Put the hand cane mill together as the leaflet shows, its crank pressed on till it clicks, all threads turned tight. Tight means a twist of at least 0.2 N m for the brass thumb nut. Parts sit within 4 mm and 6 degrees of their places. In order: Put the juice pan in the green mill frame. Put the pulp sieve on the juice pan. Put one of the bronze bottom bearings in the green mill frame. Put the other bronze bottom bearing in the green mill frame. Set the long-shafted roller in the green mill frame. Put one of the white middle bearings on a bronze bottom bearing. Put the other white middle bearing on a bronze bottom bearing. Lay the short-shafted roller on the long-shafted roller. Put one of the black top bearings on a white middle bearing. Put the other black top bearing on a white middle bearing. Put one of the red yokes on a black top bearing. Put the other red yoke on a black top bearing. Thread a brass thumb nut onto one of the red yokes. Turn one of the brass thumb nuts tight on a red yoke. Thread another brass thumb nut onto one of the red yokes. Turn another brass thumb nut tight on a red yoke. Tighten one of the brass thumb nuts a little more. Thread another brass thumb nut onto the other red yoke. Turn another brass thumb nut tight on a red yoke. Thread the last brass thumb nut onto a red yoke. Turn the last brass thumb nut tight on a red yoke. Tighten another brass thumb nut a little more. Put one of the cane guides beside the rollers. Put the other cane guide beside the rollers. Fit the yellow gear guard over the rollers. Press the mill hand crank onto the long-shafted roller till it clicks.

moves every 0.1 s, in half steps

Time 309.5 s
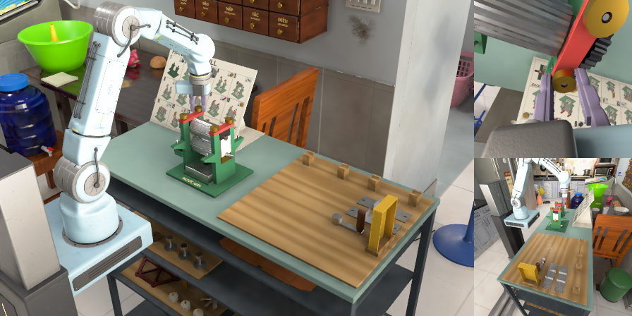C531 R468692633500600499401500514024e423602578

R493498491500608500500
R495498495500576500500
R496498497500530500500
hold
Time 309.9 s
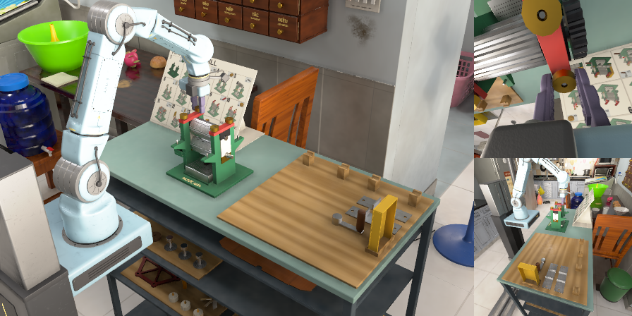C531 R467692632499600499430501571024e420601579

hold
R500498500500500500510
R500498500500500500507
R498498502
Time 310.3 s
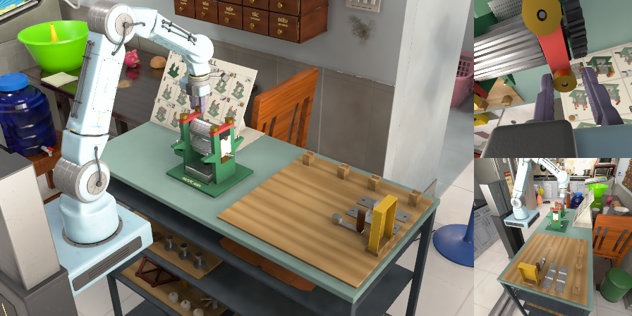C531 R467692631500600499430501571034e420601579

hold
R500500502500486500500
R503498505500446500500
R509498508500408500500e524502490
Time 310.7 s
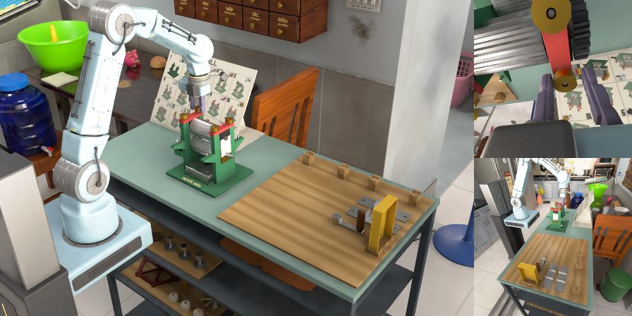C531 R467692632500600499424501565031e420601579

R508500511500394500500
R506502513500392500500
R500500514500392502500
R496500513500390502500
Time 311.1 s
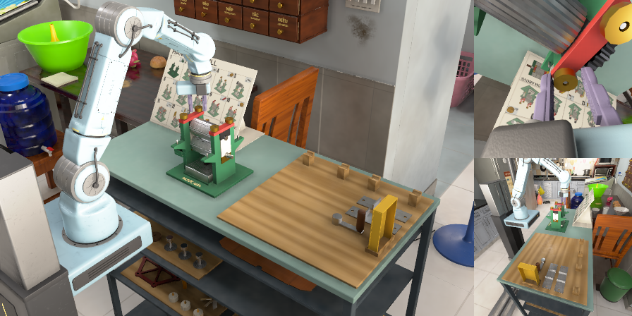C531 R468692634500600499402500482031e425602577

R494500513500388500500
R492500513500390500500
R490500511500388500500e522504489
R489500506500388500500
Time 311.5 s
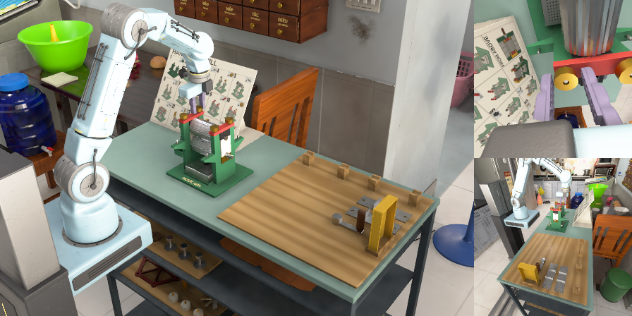C531 R467692637500600499439499421031e429603576

R488500502500388500500
R484500501500386500500
R486500500500390500500
R487500494500390500500
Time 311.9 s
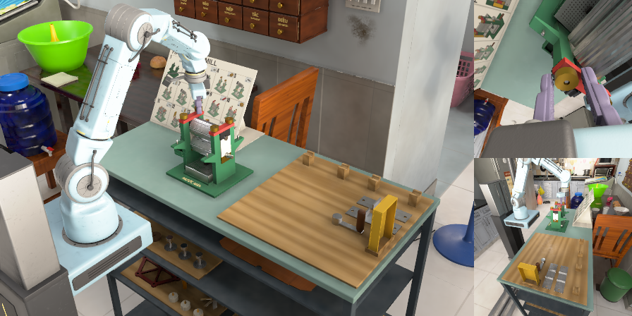C531 R464692637500600499530499404031e432603573

R487500492500390500500e518502479
R491500490500394500500
R496500489500412500500
R497500493500452500500
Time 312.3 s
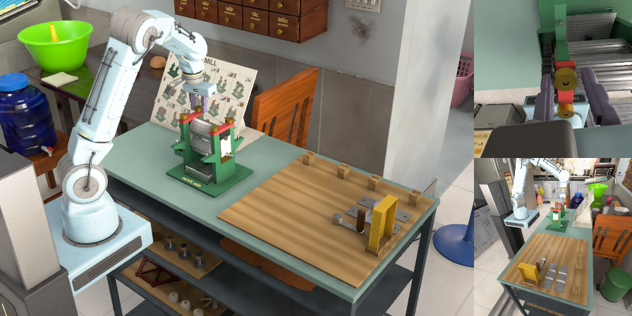C531 R462692635500600499587500452031e435603568

hold
hold
R500500500500502500468
hold
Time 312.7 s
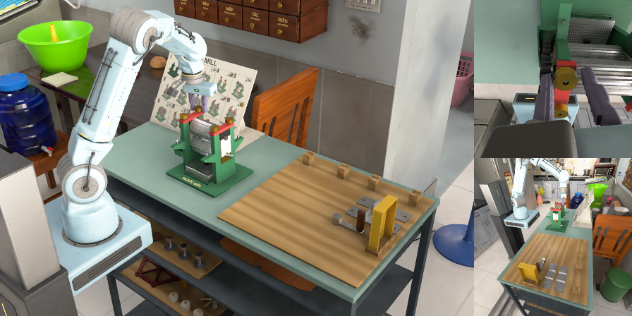C531 R461692635500600499590500457030e435603568

hold
hold
R500500502500502500500
R503500505500532500500
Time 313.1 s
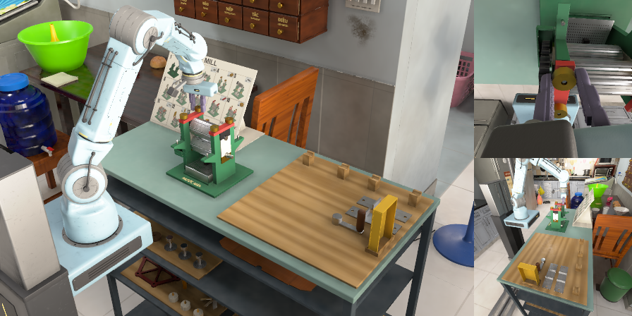C531 R462692635500600499590500457025e435603568

R509502508500570500500
R511502510500594500500
R513502508500606500500
R513502504500612500500
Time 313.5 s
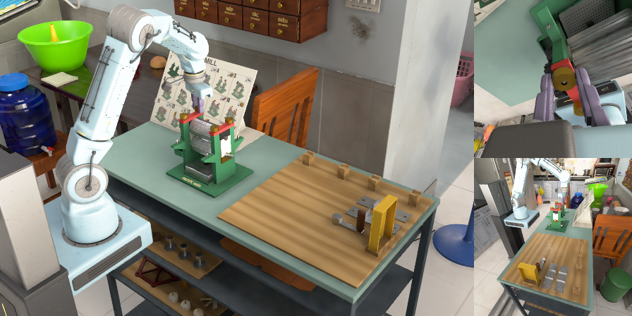C531 R463692637500600499546499411025e432603572

R514502502500612500500e492500513
R514502498500612500500
R513502496500612500500
R511502494500612500500
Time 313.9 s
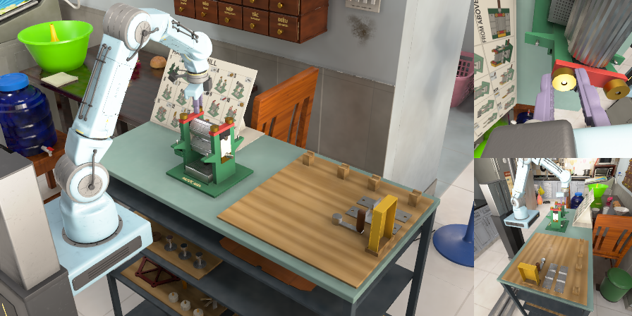C531 R466692637499600499466499406024e430603575

R510502491500614500500
R508502489500612500500
R506502489500612500500
R502502488500612500500e485498506
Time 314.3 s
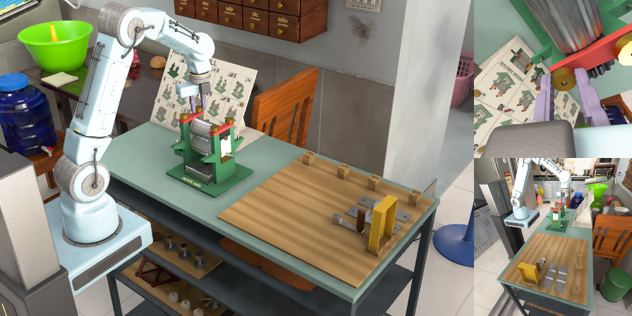C531 R468692635500600499408499461024e426602577

R500502488500616500500e485496504
R498502489500612500500
R495500491500600500500
R495500493500578500500
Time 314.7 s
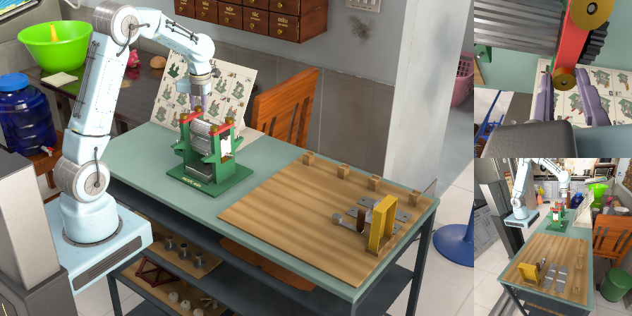C531 R468692633500600499407500537025e422601578

R494500497500544500500
hold
hold
R496500499500518502500
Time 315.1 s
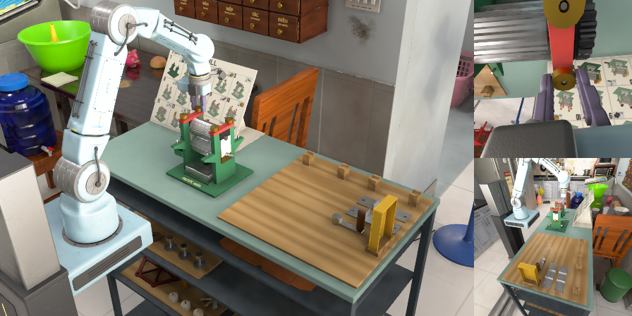C531 R468692633500600499416501554025e421601578

R494500499500534502500
R494500499500538500500
R494500499500534500500
R496500501500520500500
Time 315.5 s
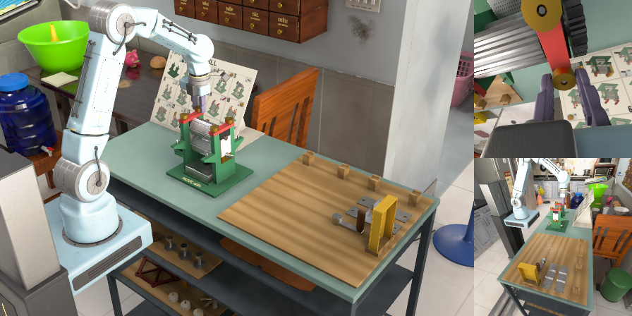C531 R467692632500600499431501572025e420601579

R496500501
hold
hold
R496500501502502500510
